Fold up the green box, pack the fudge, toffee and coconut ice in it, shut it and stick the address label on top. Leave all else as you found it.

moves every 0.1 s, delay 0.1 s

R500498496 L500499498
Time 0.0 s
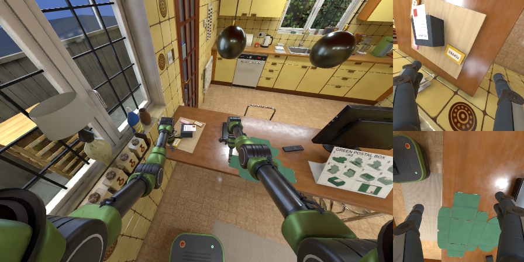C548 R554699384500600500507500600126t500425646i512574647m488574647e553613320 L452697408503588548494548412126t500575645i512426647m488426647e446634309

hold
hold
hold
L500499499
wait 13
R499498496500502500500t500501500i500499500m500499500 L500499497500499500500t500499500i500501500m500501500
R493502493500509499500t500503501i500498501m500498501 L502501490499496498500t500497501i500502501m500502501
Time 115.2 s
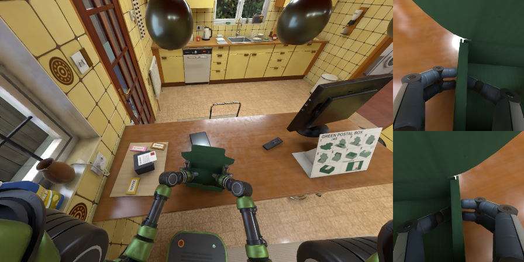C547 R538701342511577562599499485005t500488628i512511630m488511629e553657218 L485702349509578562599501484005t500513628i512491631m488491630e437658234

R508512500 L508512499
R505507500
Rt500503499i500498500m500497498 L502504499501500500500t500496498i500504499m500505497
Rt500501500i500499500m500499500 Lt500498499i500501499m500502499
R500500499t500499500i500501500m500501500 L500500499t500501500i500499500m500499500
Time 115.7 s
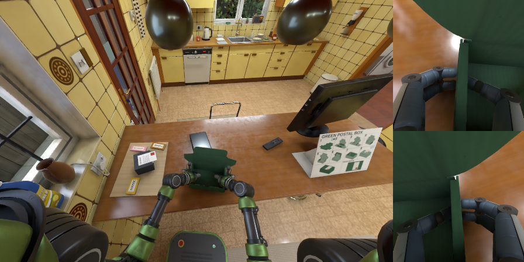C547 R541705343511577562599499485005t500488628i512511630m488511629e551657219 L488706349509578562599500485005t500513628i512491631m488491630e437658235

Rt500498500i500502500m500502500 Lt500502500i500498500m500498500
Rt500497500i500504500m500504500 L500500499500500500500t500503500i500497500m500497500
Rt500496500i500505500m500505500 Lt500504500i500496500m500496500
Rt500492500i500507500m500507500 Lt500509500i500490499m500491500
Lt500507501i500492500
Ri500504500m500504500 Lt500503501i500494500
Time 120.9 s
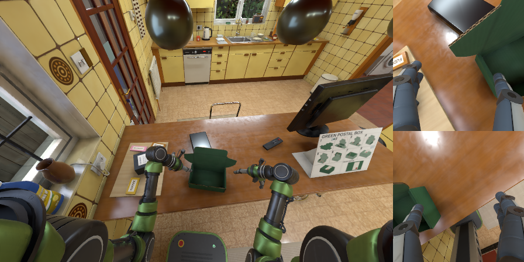C548 R570678326499599517587510452126t500425645i512574646m488574647e550659237 L472678352517583553573525437126t500575646i512426647m488427646e442659253

R519499500500507499500 L481501532522531518500
R510499500 L481501532521531519500
L481501532519531521500
L480502531517531522500
L480502530514531524500
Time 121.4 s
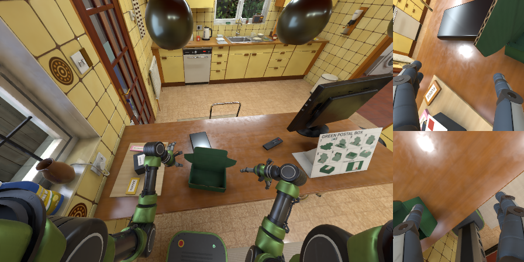C548 R577678326501599517583509445126t500425645i512574646m488574647e551659239 L465678366524570568531561427126t500575646i512426647m488427646e442658260

L479501529512531525500
L479501529510532525500
L479500529508532525500
L479500528507532526500
L478499527505532526500
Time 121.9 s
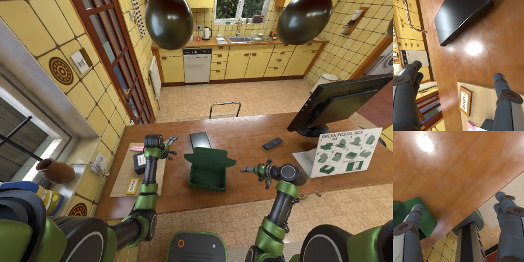C548 R577678326501599517583509445126t500425645i512574646m488574647e551659239 L456679379531568566476573436126t500575646i512426647m488427646e442656270

L477499526504533526500
L476499525502533526500
L475499524500532526500
L474499523498532527500
L472499521496532527500
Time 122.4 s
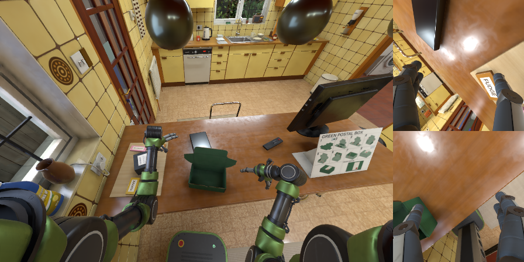C548 R577678326501599517583509445126t500425645i512574646m488574647e551659239 L447679389532578554427557462126t500575646i512426647m488427646e441652282

L470499519493531526500
L469500516489530525500
L467501514485529525500
L466503512482528524500
L466503510479527523500
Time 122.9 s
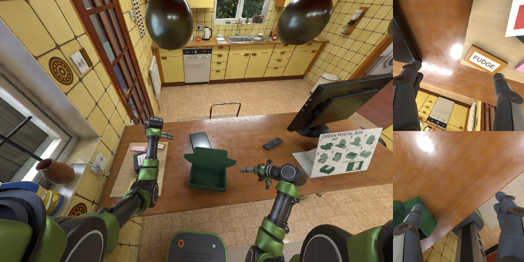C548 R577678326501599517583509445126t500425645i512574646m488574647e551659239 L434680397521593530403523495126t500575646i512426647m488427646e441646295

L468502508479524520500
L472500506480520517500
L481499503486514512500
hold
hold
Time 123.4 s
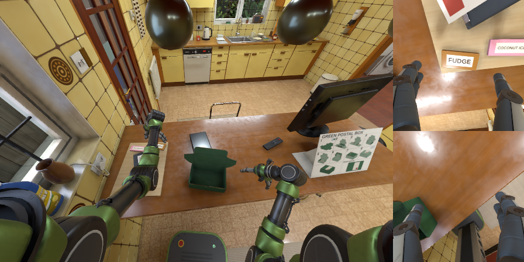C548 R577678326501599517583509445126t500425645i512574646m488574647e551659238 L422681399501600501402501521126t500575646i512426647m488427646e440636308

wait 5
R500499499
hold
hold
L500510498500499500500t500497501i500502501m500502501
R500499499 L500523497t500495502i500504502m500504502
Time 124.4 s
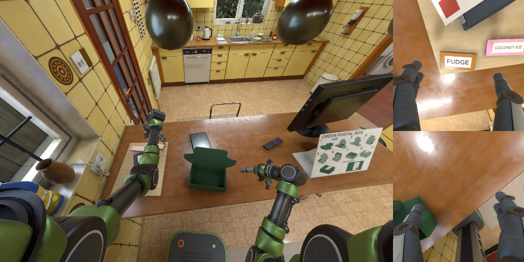C548 R577678326501599517583509445126t500425645i512574646m488574647e551659239 L422681399500600500403500523126t500575646i512426647m488427646e440636309

L500536496500498500500t500498500i500501500m500502500
L500543496501498500500t500496501i500503501m500503501
L500541496501498500500t500497501i500503501m500503501
L500535497t500501499i500500499m500499499
L500526498t500501500i500499500m500500499
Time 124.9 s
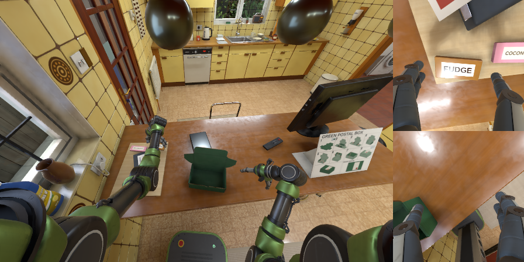C548 R577678326501599517583509445126t500425645i512574646m488574647e551659239 L422694398500600500402500520123t500570647i512430648m488430648e441637308

L500519498t500501498i500499498
L500511498t500498499i500503499m500503499
Li500503499m500504500
L500501499t500496500i500504500m500504500
Lt500496500i500504500m500504500
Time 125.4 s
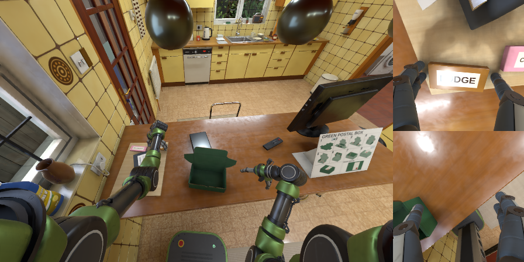C548 R577678326501599517583509445126t500425645i512574646m488574647e551659239 L422702398500600500402500520120t500569646i512432647m488433647e441637308

Lt500496500i500505500m500504500
Lt500496500i500504500m500504500
Lt500496500i500504500m500504500
Lt500496500i500504500m500504500
Lt500501500i500504500m500499500
Lt500498500i500501500m500501500
Lt500494501i500503501m500504501
Li500502501
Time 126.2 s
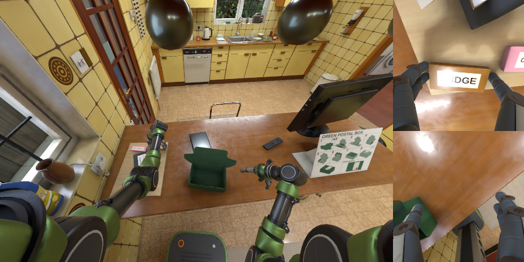C548 R577678326501599517583509445126t500425645i512574646m488574647e551659239 L422702398500600500402500520108t500564646i512439647m488439647e441637308

Lt500494501i500504501m500505501
Li500505501
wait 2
L500491499
L501481499
L503468498501499498500
L507460496503499495500
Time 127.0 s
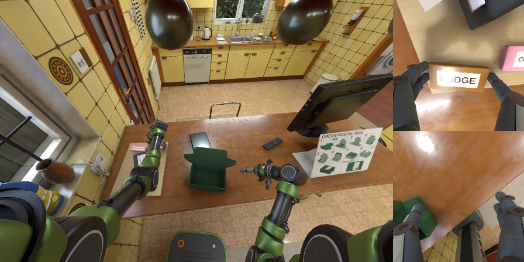C548 R577678326501599517583509445126t500425645i512574646m488574647e551659238 L422700398500600500402500520105t500562646i512439647m488440647e441637308

L517464491510499487500
L528471486516499479500
L537476478521497472500
L542475472522494469500
L543474466519490467500
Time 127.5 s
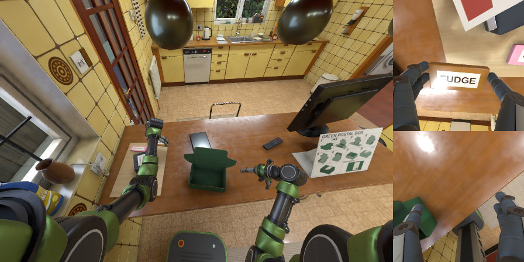C548 R577678326501599517583509445126t500425645i512574646m488574647e551659238 L430687395519597515403516519105t500562646i512440647m488440647e440644297

L542474462516486467500
L537477458510482467500
L534481455504478467500
L530483454498476468500
L527486453494474469500
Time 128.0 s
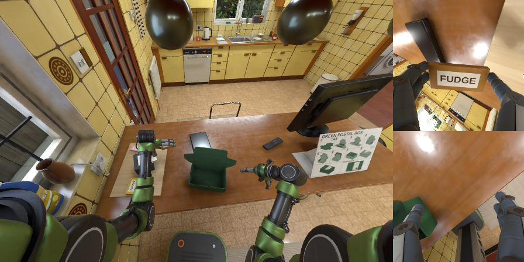C548 R577678326501599517583509445126t500425645i512574646m488574647e551659239 L447678380552574542416554507105t500562646i512440647m488440647e439655275

L525488453491474470500
L524490453488474471500
L524491454486474472500
L524492455484474473500
L526493456482474474500
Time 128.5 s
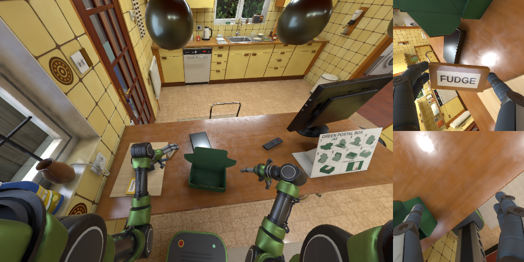C548 R577678326501599517583509445126t500425645i512574646m488574647e551659239 L458672362561556556449582473105t500562646i512440647m488440647e441659256

L527495457481475475500
L528497460480475477500
L529498463479474478500
L530500467477474480500
L531502471475473482500
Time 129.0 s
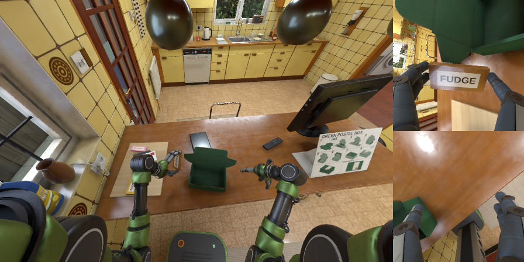C547 R577678327501599517583509445126t500425645i512574646m488574647e551659239 L469670346557551564494580441105t500562646i512440647m488440647e442659240

L532504475474473485500
L533505478473473487500
L533506482473473489500
L533507485473472490500
L533508488473471492500
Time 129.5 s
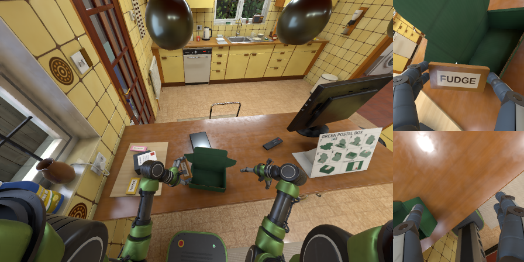C547 R577678327501599517583509445126t500425645i512574646m488574647e551659239 L482672336544564563536552423105t500562646i512440647m488440647e440658235

L533509490473471494500
L533509493473470496500
L533509495474470497500
L532510496474469498500
L532510497475469499500
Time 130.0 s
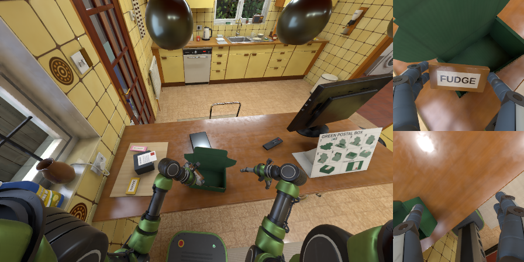C547 R577678327501599517583509445126t500425645i512574646m488574647e551659239 L495676333525583550571520432105t500562646i512440647m488440647e439659243

L531510498476468500500
L529509499477467501500
L529509500478467501500
L528507499480468501500
L521504499486477500500
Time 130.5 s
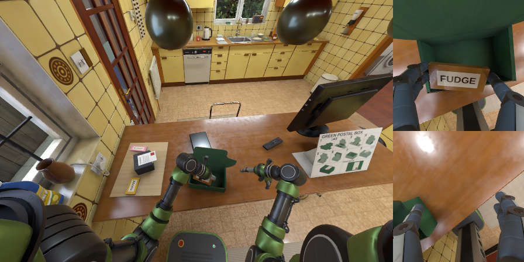C548 R577678326501599517583509445126t500425645i512574646m488574647e551659239 L507681332507596527594503467105t500562646i512440647m488440647e445659254

hold
hold
hold
hold
hold
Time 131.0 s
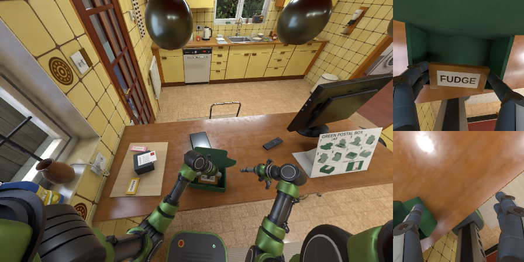C548 R577678326501599517583509445126t500425645i512574646m488574647e551659239 L513682332502599515599500486105t500562646i512440647m488440647e449658258

L499500499
hold
L498500499
L498500499
hold
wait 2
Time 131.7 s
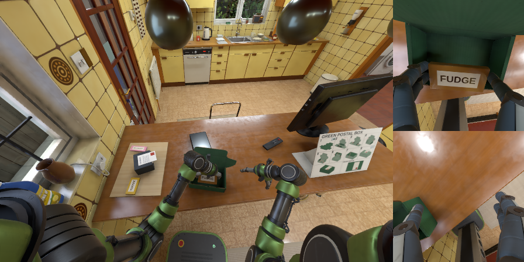C548 R577678326501599517583509445126t500425645i512574646m488574647e551659239 L512683332502599516599500486105t500562646i512440647m488440647e449658258

L499511501
L500524503500501500500
L500538505
L500544506500501500500
L499541505
L499534503
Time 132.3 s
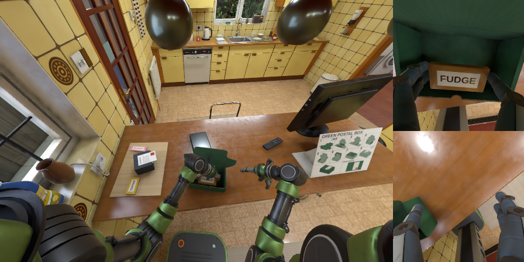C548 R577678326501599517583509445126t500425645i512574646m488574647e551659239 L513693333502599515599500485105t500562646i512440647m488440647e448658257

L500525502
L500518501i500503500m500503500
L500510500t500499500i500501500m500501500
Lt500501500i500499500m500499500
Lt500502500i500498500m500498500
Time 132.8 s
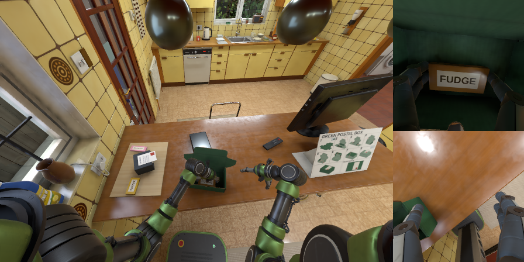C548 R577678326501599517583509445126t500425645i512574646m488574647e551659239 L513704335502599515599500485106t500562646i512439647m488439647e447658257

L499500499t500503500i500496500m500497500
Lt500504500i500496500m500495500
Lt500506500i500494500m500492500
Lt500505500i500495500m500492500
Lm500496500
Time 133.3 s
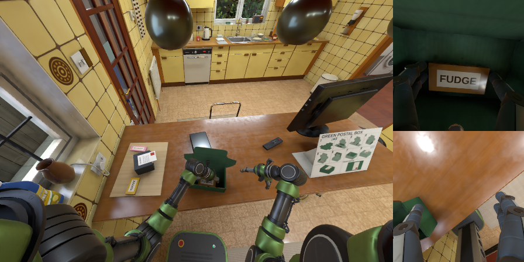C548 R577678326501599517583509445126t500425645i512574646m488574647e551659239 L513704335502599515599500485117t500568646i512434647m488433647e447658257

hold
Li500499500m500501500
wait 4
L500499499
hold
hold
L500490499
L499480497
L499464495
L497453493501502500500
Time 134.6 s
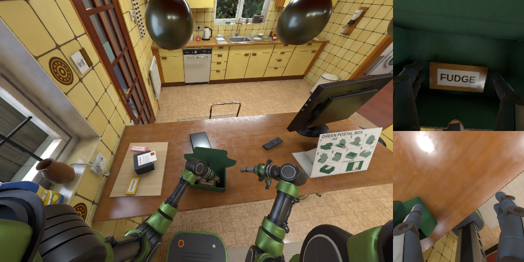C548 R577678326501599517583509445126t500425645i512574646m488574647e551659239 L513702334503599515599500485124t500571645i512430647m488430647e447658257

L488452491504509500500t500496501i500503501m500503501
L477458488509518500500t500498500i500503500m500503500
L467470486514527499500t500497501i500502501m500502501
L461479485517533499500t500498499i500501499m500502499
L458486486519535500500t500498500i500501500m500501500
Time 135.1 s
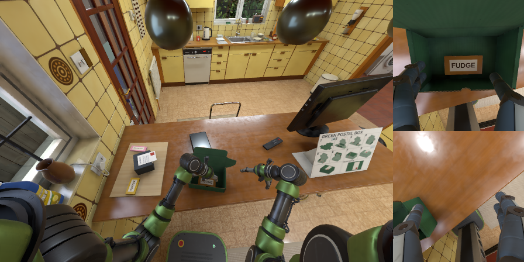C548 R577678326501599517583509445126t500425645i512574646m488574647e551659239 L507685331506597523595501469119t500568646i512432647m488433647e445659253

L456491487521535502500t500496501i500503501m500502501
L455495489523534505500t500499500i500499500m500499500
L453498491524533508500t500496500i500502500m500503500
L452501494524532511500t500499499i500501499m500501499
L451503496524530514500t500498499i500503499m500503499
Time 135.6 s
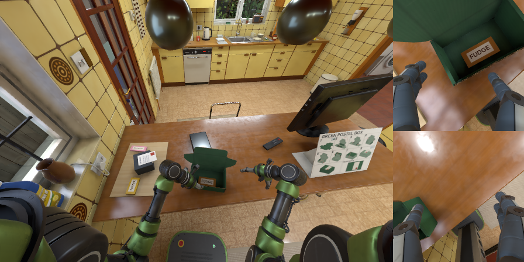C547 R577678327501599517583509445126t500425645i512574646m488574647e551659239 L489681327519587545570520431114t500564646i512434647m488434647e438659239

L451505498523530518500i500503499m500503499
L450506499522529520500t500498500i500504500m500504500
L450506500519529523500t500497500i500501500m500501500
L449506500517529525500t500493501i500504501m500503501
L448505500514529527500t500499500i500501500m500501500
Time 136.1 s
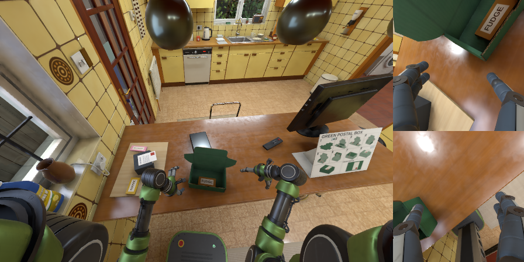C547 R577678327501599517583509445126t500425645i512574646m488574647e551659240 L469683327524575562529555422106t500562645i512438647m488439647e438656225

L447504500511529528500t500496501i500504501m500504501
L447502500507530529500t500499500i500502500m500502500
L447501500504530529500i500501500m500501500
L447500500500531529500t500495500i500502500m500502500
L446499500497531528500t500498499i500503499m500503499
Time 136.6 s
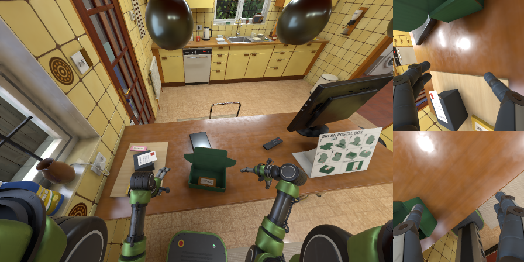C547 R577678327501599517583509445126t500425645i512574646m488574647e551659240 L448684328523574563473567431098t500557646i512442647m488442647e442656222

L446498500493532527500
L447497500491532526500t500499500i500504500m500504500
L448496499488532524500t500498500i500501500m500501500
L449495499486532523500t500493501i500504501m500504501
L449495500483532521500t500499500i500501500m500501500
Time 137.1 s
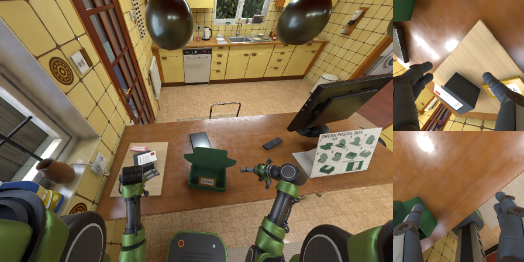C547 R577678327501599517583509445126t500425645i512574646m488574647e551659239 L427684327519586547425543451091t500554645i512446647m488446647e445658230

L450494500482532520500t500496500i500503500m500504500
L452494500480532519500t500499500m500502500
L455494499479531517500i500504500m500504500
L461494499480527514500t500499500i500501500m500501500
L467494499483521511500t500495500i500503500m500504500
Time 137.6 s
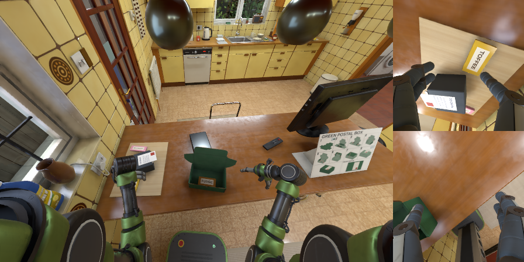C548 R577678327501599517583509445126t500425645i512574646m488574647e551659239 L407682326509598516402511484084t500550646i512449647m488449647e442659244

L479495499489514507500t500499500i500501500m500501500
L489497499t500496500i500504500m500504500
Lt500502500i500501500m500501500
Li500501500
hold
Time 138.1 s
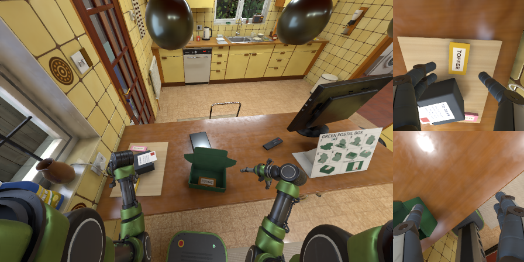C548 R577678326501599517583509445126t500425645i512574646m488574647e551659239 L398681326500600500400500503077t500546646i512452647m488453647e441659250

hold
hold
hold
L501500499
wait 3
L501511500
L501523502t500496500i500503500m500503500
L501536503t500498500m500502500
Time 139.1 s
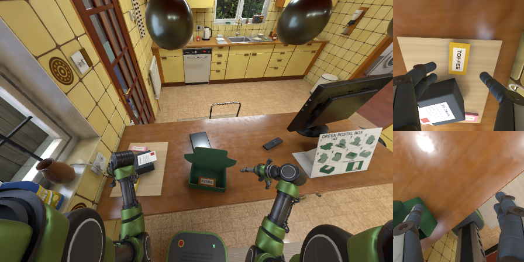C548 R577678327501599517583509445126t500425645i512574646m488574647e551659239 L398682326500600500400500503079t500549646i512452647m488453647e441659250

L501542504t500497500i500502500m500502500
L501541502t500500499m500500499
L501536501m500501500
L501527500t500501500
L500519500t500495500i500504500m500504500
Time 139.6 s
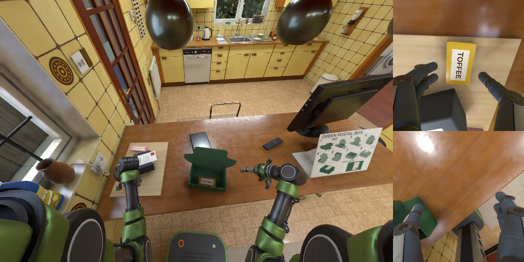C548 R577678327501599517583509445126t500425645i512574646m488574647e551659239 L399697327500600500400500503075t500546645i512454647m488455646e442659247

L500511500i500505500m500505500
Lt500495500m500505500
Lt500495500i500505500m500505500
Lt500495500i500505500m500505500
Lt500495500i500505500m500505500
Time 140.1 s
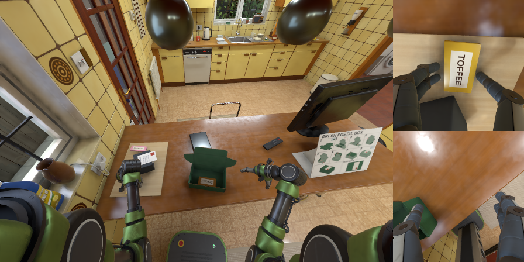C548 R577678327501599517583509445126t500425645i512574646m488574647e551659239 L399702328500600500400500503064t500541645i512459647m488460647e442659246

Lt500495500i500505500m500505500
Lt500495500i500505500m500505500
Lt500501500i500505500m500501500
Lt500498500i500501500m500501500
Lt500494499i500503499m500504499
hold
Lt500493499i500504499
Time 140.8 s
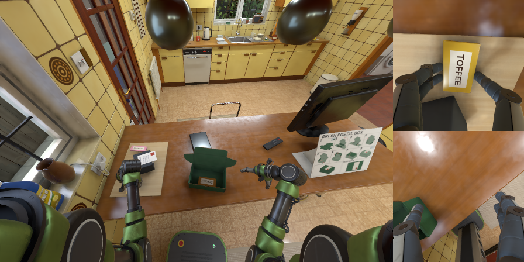C548 R577678327501599517583509445126t500425645i512574646m488574647e551659239 L399702328500600500400500503055t500536645i512464647m488464646e442659246

Lm500505499
Lm500505500
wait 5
L499499499
hold
hold
L500499499
hold
hold
L500490499
L501480499500499500500
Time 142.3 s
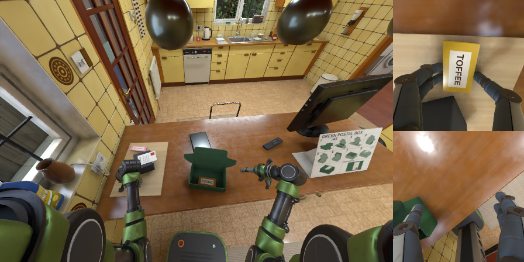C548 R577678327501599517583509445126t500425645i512574646m488574647e551659239 L399702328500600500400500503054t500536645i512464647m488464647e442659246

L504467499502497500500
L509461497504493499500
L520466495508484496500
L532477494513474493500
L541487494517469490500
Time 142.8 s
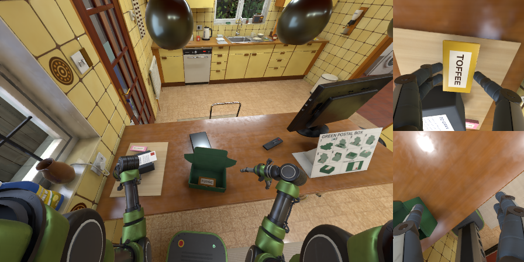C548 R577678326501599517583509445126t500425645i512574646m488574647e551659239 L403690327502600506400502492054t500536645i512464647m488464647e442659246

L546491496520467489500
L548492499522467488500
L550492501523467487500
L551492503524468485500
L551492505523468484500
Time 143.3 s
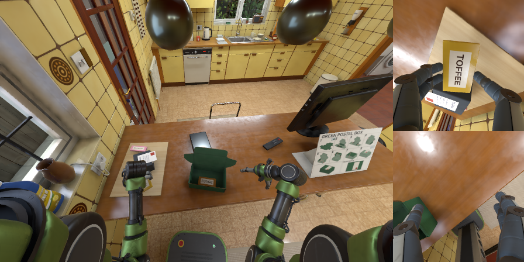C547 R577678327501599517583509445126t500425645i512574646m488574647e551659239 L422686328507592537416526453054t500536645i512464647m488464647e443658236

L551491506522468482500
L551491506519468480500
L552491506516468477500
L552491505513468475500
L552491505510468474500
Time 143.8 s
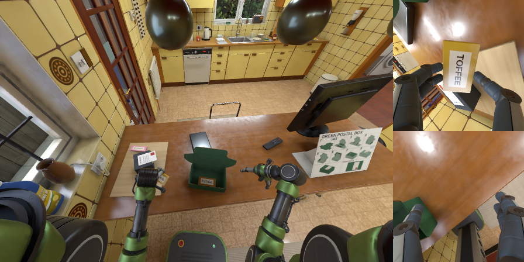C547 R577678327501599517583509445126t500425645i512574646m488574647e551659240 L443682331505576565453559434054t500536645i512464647m488464647e439657226

L552491504506468473500
L551491503502468472500
L551491503499468472500
L551492502495468473500
L552492501491468474500
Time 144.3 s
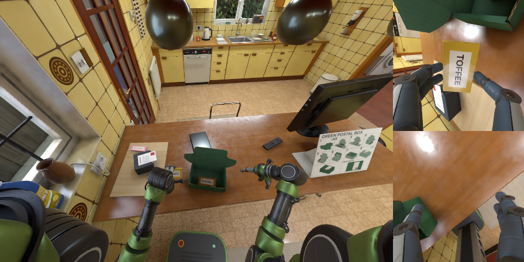C547 R577678327501599517583509445126t500425645i512574646m488574647e551659239 L463679333500571571510570430054t500536645i512464647m488464647e435657229

L552493500488468476500
L552494499485468477500
L551497499483468478500
L551499500482467479500
L550501499481467480500
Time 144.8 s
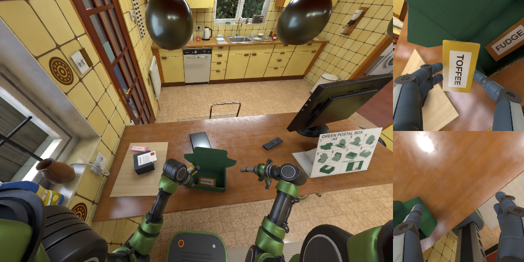C548 R577678327501599517583509445126t500425645i512574646m488574647e551659239 L484677333496583555561546436054t500536645i512464647m488465647e439659242

L549503499481468481500
L548506499480467482500
L546509500480467483500
L543510500480469485500
L539510499482472487500
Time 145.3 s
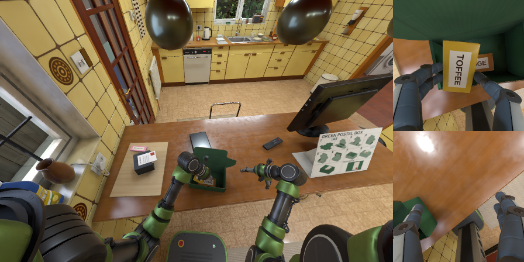C548 R577678326501599517583509445126t500425645i512574646m488574647e551659239 L504680332498596529593512465054t500536645i512464647m488464647e446659254

L527506498488481491500
L514503498
L505500499498496498500
hold
hold
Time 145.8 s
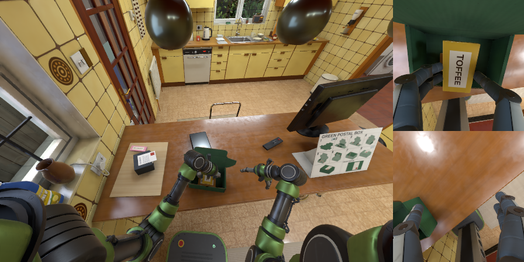C548 R577678326501599517583509445126t500425645i512574646m488574647e551659239 L513682332502599515599500485054t500536645i512464647m488464647e449658259

hold
L499510500
L499521502
L499533503
L499537504500499500500
L500534503
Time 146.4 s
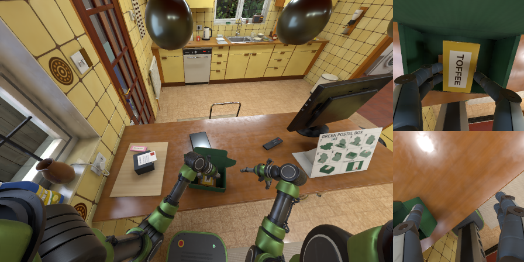C548 R577678326501599517583509445126t500425645i512574646m488574647e551659239 L513688333502599515599500485054t500536645i512464647m488464647e448658258

L500528503
L500521502
L499515501t500496500i500503500m500504499
L499509500t500499500i500501500m500501500
Lt500501500i500499500m500499500
